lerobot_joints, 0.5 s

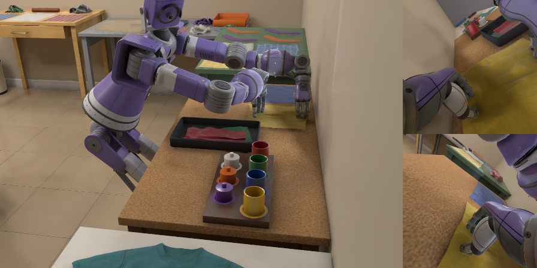R joints 106 19 -86 90 87 -52 -21, 483 106 816, 1 2 -100, 5 100 2, 32, tips 15 16 124, 21 64 127, 4 60 126, -13 60 122. L joints 104 6 -32 21 69 -83 -82, 667 93 816, 0 -1 -100, -9 100 -1, 27, tips 16 -18 125, 21 -60 126, 4 -60 125, -13 -60 122. Torso joints 345. Base. Camera 551 -1605 1541, -16 88 -44, 99 17 -2
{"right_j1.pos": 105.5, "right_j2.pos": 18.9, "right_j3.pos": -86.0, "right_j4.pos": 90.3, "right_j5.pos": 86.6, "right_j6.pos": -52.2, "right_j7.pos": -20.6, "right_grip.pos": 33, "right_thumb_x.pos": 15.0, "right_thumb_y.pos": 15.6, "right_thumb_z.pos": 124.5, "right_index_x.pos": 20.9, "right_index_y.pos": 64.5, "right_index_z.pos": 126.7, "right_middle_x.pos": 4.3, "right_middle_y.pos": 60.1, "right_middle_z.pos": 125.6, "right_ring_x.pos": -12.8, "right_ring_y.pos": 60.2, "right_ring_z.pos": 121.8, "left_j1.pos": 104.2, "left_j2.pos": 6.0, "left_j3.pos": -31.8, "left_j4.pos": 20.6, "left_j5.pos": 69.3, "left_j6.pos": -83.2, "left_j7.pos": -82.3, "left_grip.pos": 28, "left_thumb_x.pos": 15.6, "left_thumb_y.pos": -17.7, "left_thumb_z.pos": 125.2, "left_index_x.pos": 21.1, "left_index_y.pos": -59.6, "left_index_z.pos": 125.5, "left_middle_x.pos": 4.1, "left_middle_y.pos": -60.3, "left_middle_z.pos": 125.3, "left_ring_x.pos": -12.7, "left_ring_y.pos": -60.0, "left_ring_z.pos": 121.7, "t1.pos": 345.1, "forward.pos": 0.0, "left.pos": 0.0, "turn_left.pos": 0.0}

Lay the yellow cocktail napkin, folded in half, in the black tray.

{"right_j1.pos": 105.3, "right_j2.pos": 18.9, "right_j3.pos": -86.2, "right_j4.pos": 89.9, "right_j5.pos": 86.6, "right_j6.pos": -52.4, "right_j7.pos": -21.0, "right_grip.pos": 26, "right_thumb_x.pos": 14.9, "right_thumb_y.pos": 16.4, "right_thumb_z.pos": 124.5, "right_index_x.pos": 20.9, "right_index_y.pos": 63.4, "right_index_z.pos": 125.4, "right_middle_x.pos": 4.3, "right_middle_y.pos": 49.0, "right_middle_z.pos": 125.8, "right_ring_x.pos": -12.8, "right_ring_y.pos": 48.8, "right_ring_z.pos": 121.9, "left_j1.pos": 105.0, "left_j2.pos": 5.2, "left_j3.pos": -31.5, "left_j4.pos": 17.5, "left_j5.pos": 69.6, "left_j6.pos": -82.5, "left_j7.pos": -84.2, "left_grip.pos": 6, "left_thumb_x.pos": 15.1, "left_thumb_y.pos": -30.5, "left_thumb_z.pos": 124.5, "left_index_x.pos": 21.2, "left_index_y.pos": -48.9, "left_index_z.pos": 125.3, "left_middle_x.pos": 4.1, "left_middle_y.pos": -50.7, "left_middle_z.pos": 125.4, "left_ring_x.pos": -12.8, "left_ring_y.pos": -50.4, "left_ring_z.pos": 121.7, "t1.pos": 344.8, "forward.pos": -0.1, "left.pos": -0.1, "turn_left.pos": 0.0}
